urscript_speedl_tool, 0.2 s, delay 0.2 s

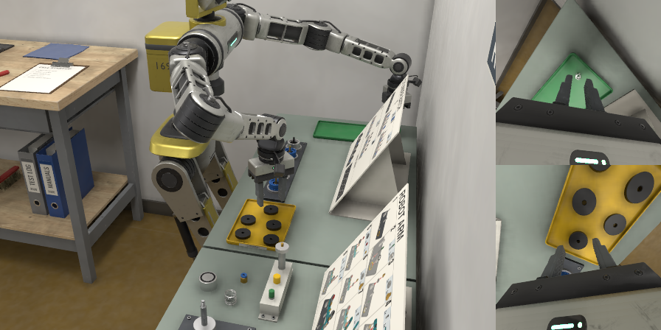R 52 774 1214, 0 100 0, -91 0 -42, 52. L 487 775 1687, 0 100 0, 26 0 -97, 24. Base. Camera 821, -1 48 87, 100 1 0

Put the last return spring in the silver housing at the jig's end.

speedl(in_tool([0.000, 0.000, 0.000, 0.00, 0.00, 0.00]), a=5) # right
rq_move(134) # right
speedl(in_tool([-0.002, 0.003, 0.062, 0.00, 0.00, 0.00]), a=5) # left
rq_move(199) # left
set_base([0.000, 0.000, 0.00])
